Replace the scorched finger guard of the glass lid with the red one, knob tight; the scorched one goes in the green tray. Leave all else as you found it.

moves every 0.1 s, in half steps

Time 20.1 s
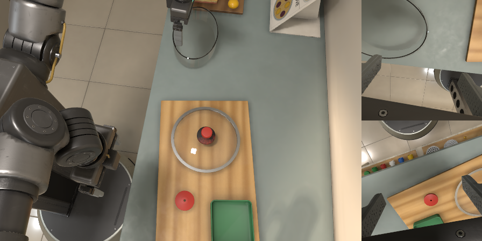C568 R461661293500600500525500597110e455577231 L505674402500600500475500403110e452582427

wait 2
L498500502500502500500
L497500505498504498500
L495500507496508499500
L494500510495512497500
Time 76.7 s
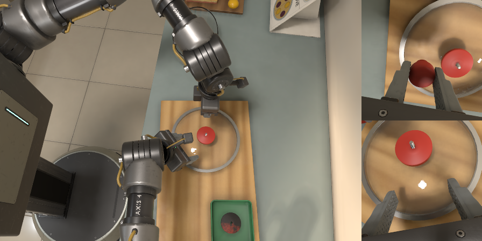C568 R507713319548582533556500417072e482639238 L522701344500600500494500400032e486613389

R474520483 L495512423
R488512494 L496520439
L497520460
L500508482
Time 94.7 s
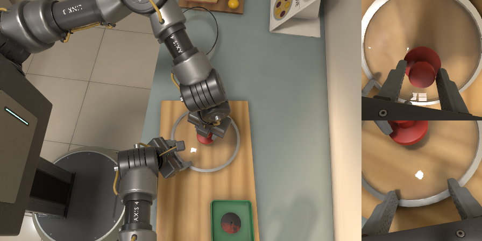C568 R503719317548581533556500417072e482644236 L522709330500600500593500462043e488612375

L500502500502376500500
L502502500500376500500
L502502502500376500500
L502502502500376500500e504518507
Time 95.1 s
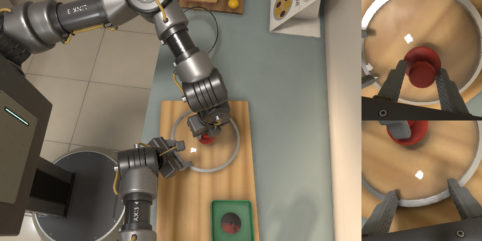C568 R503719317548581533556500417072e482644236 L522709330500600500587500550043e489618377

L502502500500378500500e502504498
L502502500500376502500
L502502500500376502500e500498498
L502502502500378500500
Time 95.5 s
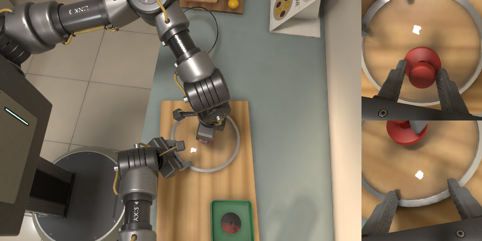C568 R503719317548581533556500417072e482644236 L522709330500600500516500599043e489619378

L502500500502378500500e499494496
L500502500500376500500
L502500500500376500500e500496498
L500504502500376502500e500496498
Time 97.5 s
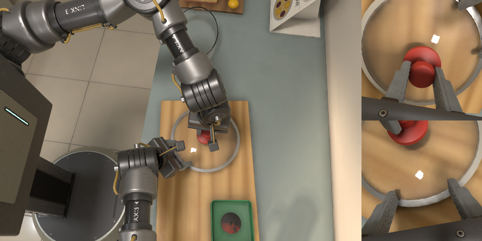C568 R503719317548581533556500417072e482644236 L522709330500600500404500528032e488615376

L500502500500624500500e493472485
L500502500500626500500e495480489
L500502500500624500500e499494496
L500502500500624500500e500500500
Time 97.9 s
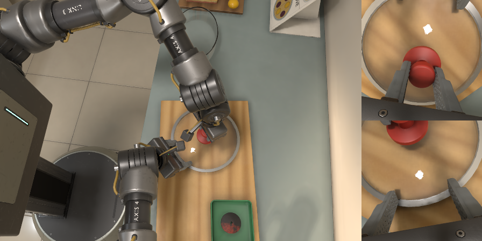C568 R503719317548581533556500417072e482644236 L522709330500600500462500592032e488611374

L500502500500624500500e500502500
L500502500500626500500e500498498
L500502500500626500500e500502502
L500502500500624500500
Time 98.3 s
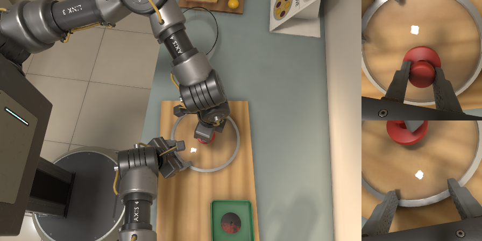C568 R503719317548581533556500417072e482644236 L522709330500600500549500587032e488611374

L500502500500622500500e500500500
L500502500500624500500e500502502
L500502502500626500500e500502502
L500502502500624500500e501504504
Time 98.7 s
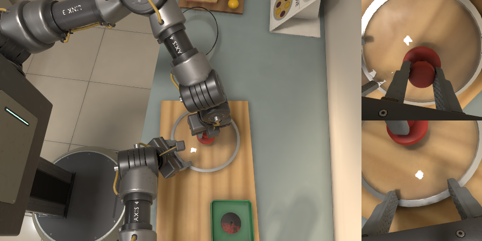C568 R503719317548581533556500417072e482644236 L522709330500600500599500516032e487611374

L500502502500624500500e500500502
L500502502500622500500e500500500
L500502502500624500500
L502502502500624500500
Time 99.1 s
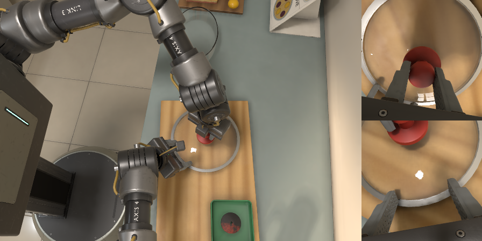C568 R503719317548581533556500417072e482644236 L522709330500600500574500433032e487610373

L502502500500616500500
L502500500500574500500
L502500502500530498500
hold
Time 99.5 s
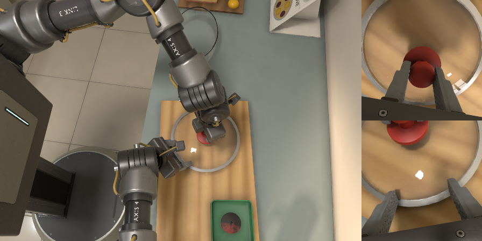C568 R503719317548581533556500417072e482644236 L522709330500600500539500408032e486607371

hold
L502500502500500498511
hold
hold
L502502500
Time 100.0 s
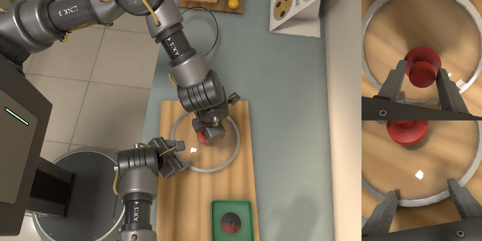C568 R503719317548581533556500417072e482644236 L522709330500600500539500408043e486607371

L502502500498492500500
L502502500500452502500
L502502500500406502500
L502502500500382500500
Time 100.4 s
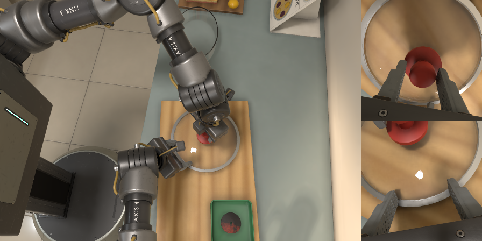C568 R503719317548581533556500417072e482644236 L522709330500600500567500426043e487609373

L502504500502378500500
L502502502502378500500
L500502500500378500500
L502502500500378500500
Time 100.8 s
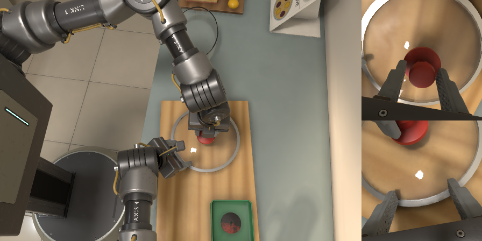C568 R503719317548581533556500417072e482644236 L522709330500600500600500504043e488615376

L502502502500378500500
L502502502500376500500
L502502500500376500500e503512503
L502502500500380502500e500500500
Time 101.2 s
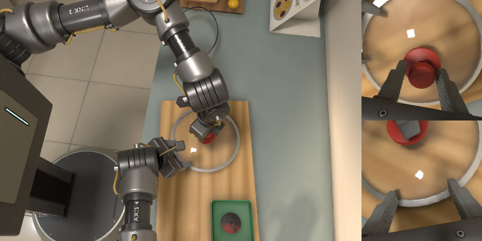C568 R503719317548581533556500417072e482644236 L522709330500600500560500580043e489620378

L502500500500380502500e499494496
L502502500500380500500e500500500
L502502500500378500500e500496498
L500502502500378500500
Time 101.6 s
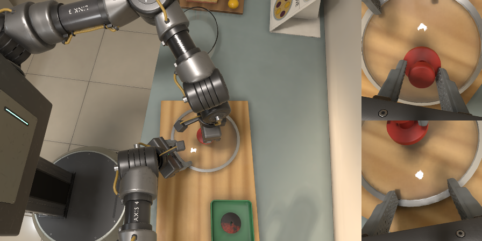C568 R503719317548581533556500417072e482644236 L522709330500600500476500597043e489619378

L502500500500380500500e500498498
L502502500500378502500
L502502500500376502500e500496498
L500504502500380500500e500498500
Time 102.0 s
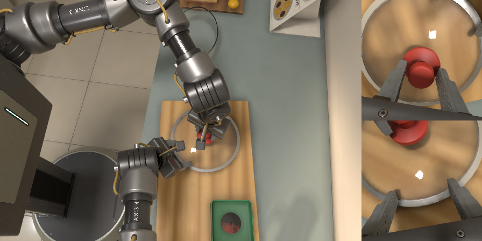C568 R503719317548581533556500417072e482644236 L522709330500600500410500543043e490620378

L502500502500378500500e498492500
L502502500500376500500
L504500499500384500475e500498498
L502502502500428502500
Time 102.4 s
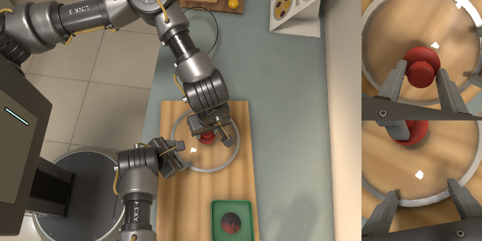C568 R503719317548581533556500417072e482644236 L522709330500600500409500459039e489620378

L502500502500472502500
hold
L500502500500508500500
L500502500500550500500
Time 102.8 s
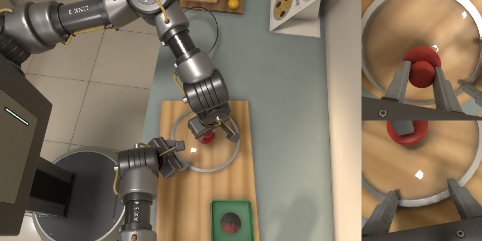C568 R503719317548581533556500417072e482644236 L522709330500600500413501450032e489619377

L500502500500594500500e494474493
L500502500500616500500
L500502500500620500500
L500502500500620500500
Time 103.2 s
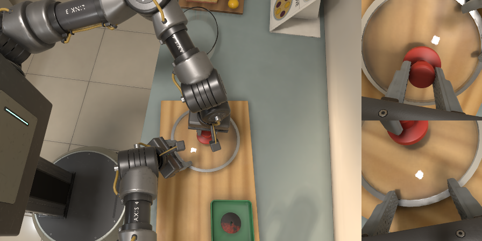C568 R503719317548581533556500417072e482644236 L522709330500600500402500522032e488614376

L500502500500620500500
L500502500500620500500
L500502500500622500500e497488495
L500502500500622500500e500498498
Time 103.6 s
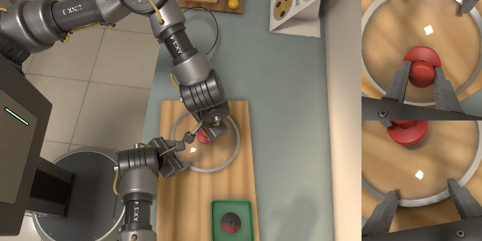C568 R503719317548581533556500417072e482644236 L522709330500600500454500589032e488611374

L500502500500622500500e500502502
L500502500500620500500e500500500
L500502500500622500500e500502502
L500502500500620500500
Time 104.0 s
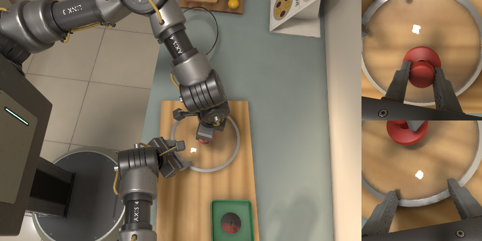C568 R503719317548581533556500417072e482644236 L522709330500600500538500593032e488611374

L500502500500622500500e500500500
L500502500500620500500e500502502
L500502500500620500500e500502502
L500502500500620500500e500502502
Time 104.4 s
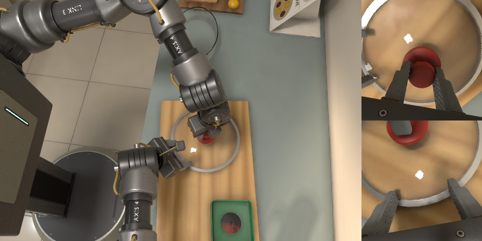C568 R503719317548581533556500417072e482644236 L522709330500600500595500530032e488611374

L500502500500620500500
L500502500500620500500e500500500
L500502500500618500500
L500502500500604500500
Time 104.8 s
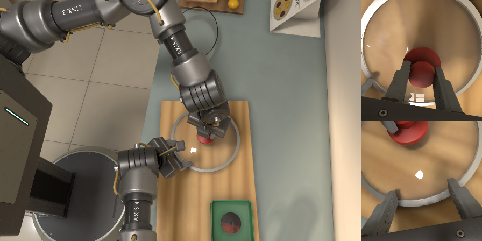C568 R503719317548581533556500417072e482644236 L522709330500600500585500447032e487610373

L502500500500584500500
L502502500500566500500
L502502500500552500500
L500502502500540498500
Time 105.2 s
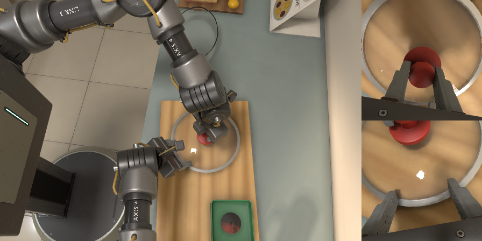C568 R503719317548581533556500417072e482644236 L522709330499600500550501414032e487608371

L500502502500528498500
L498502502500516500500
hold
hold
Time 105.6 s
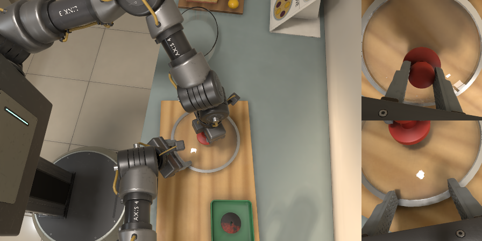C568 R503719317548581533556500417072e482644236 L522709330501600500540500408032e486607371

L499502504500504502520
hold
L501500504500502502500
hold
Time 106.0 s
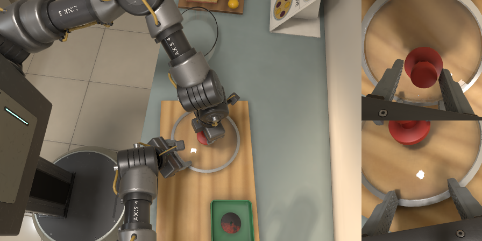C568 R503719317548581533556500417072e482644236 L522709330500600500539500408052e486607371

R503512497 L504498499500500500540
R503494495 L502478500500500500540
R503474493 L500454502500500500540
R504448489 L490434510500494500529
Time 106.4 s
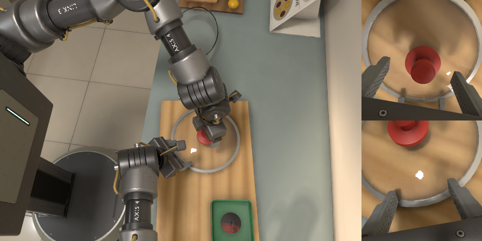C568 R503717316547582532556500417072e482642236 L522704330500600500539500408095e485603371

R503432479500498500538 L474426520500486500500
R506426466 L458430538500476500500
R511430457 L448440551500470500500
R511444460 L452454548500470502500
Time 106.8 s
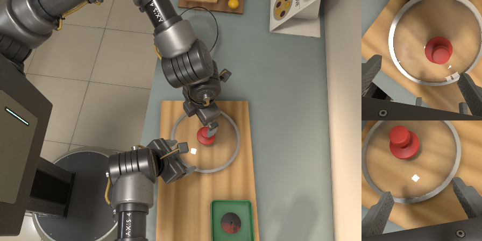C568 R505702310547582533557500418092e482631228 L514690337501600500552500415110e479593382

R506460472 L463466537500478502500
R504478483 L478482519500488502500
L493494506
hold
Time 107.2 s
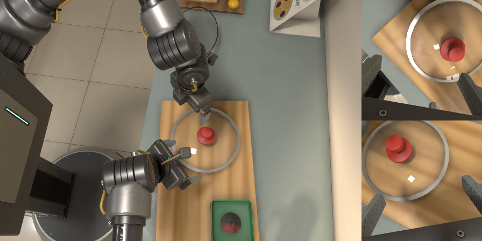C568 R506696306547582533557500418110e481627224 L509685342500600500561500421110e475590389

hold
hold
L498500500
L498500500
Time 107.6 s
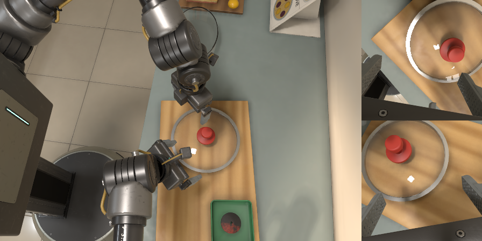C568 R506697306547582533557500418110e481627224 L509685342500600500561500421110e475590388

L498500500
hold
hold
hold
